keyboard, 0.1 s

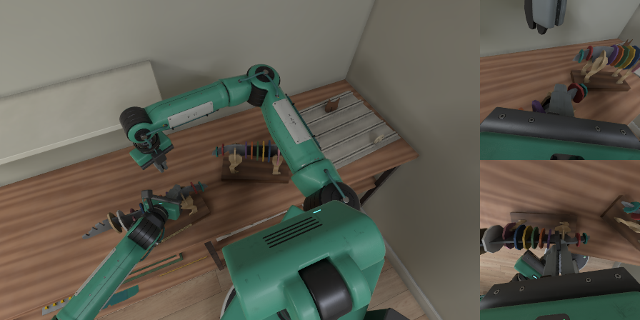R -278 677 426, 0 100 1, 71 -1 70, 5. L -254 781 400, 22 41 88, 97 -1 -24, 0. Base. Camera 994, -3 83 55, 100 4 0

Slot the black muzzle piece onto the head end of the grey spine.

R> a19 f1 s14 e1 x4
